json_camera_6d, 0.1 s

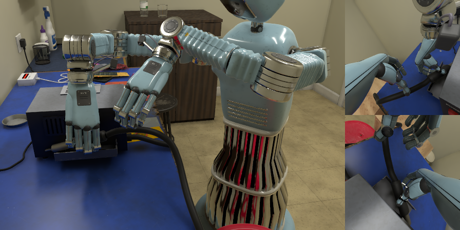R -232 61 887, -27 51 82, 23 86 -46, 26, tips 16 71 127, 26 114 127, 6 112 127, -11 106 122, -28 110 106. L -105 1 830, -19 80 56, 41 -46 79, 45, tips 16 -58 127, 25 -120 127, 6 -120 127, -11 -121 122, -28 -124 106. Camera 535, 1 -90 -44
{"right": {"position": [-0.232, 0.061, 0.887], "rotation": [0.935, -0.058, 0.350, 0.225, 0.859, -0.460], "gripper": 0.026, "thumb": [0.016, 0.071, 0.127], "index": [0.026, 0.114, 0.127], "middle": [0.006, 0.112, 0.127], "ring": [-0.011, 0.106, 0.122], "little": [-0.028, 0.110, 0.106]}, "left": {"position": [-0.105, 0.001, 0.830], "rotation": [-0.893, -0.379, 0.243, 0.409, -0.458, 0.789], "gripper": 0.045, "thumb": [0.016, -0.058, 0.127], "index": [0.025, -0.120, 0.127], "middle": [0.006, -0.120, 0.127], "ring": [-0.011, -0.121, 0.122], "little": [-0.028, -0.124, 0.106]}}

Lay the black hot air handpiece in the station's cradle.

{"right": {"position": [-0.232, 0.060, 0.888], "rotation": [0.935, -0.063, 0.350, 0.228, 0.861, -0.455], "gripper": 0.011, "thumb": [0.018, 0.089, 0.122], "index": [0.023, 0.097, 0.124], "middle": [0.007, 0.105, 0.125], "ring": [-0.011, 0.106, 0.122], "little": [-0.027, 0.109, 0.106]}, "left": {"position": [-0.107, 0.008, 0.839], "rotation": [-0.914, -0.372, 0.163, 0.337, -0.469, 0.816], "gripper": 0.046, "thumb": [0.016, -0.057, 0.127], "index": [0.025, -0.120, 0.127], "middle": [0.006, -0.119, 0.127], "ring": [-0.011, -0.121, 0.122], "little": [-0.028, -0.124, 0.106]}}
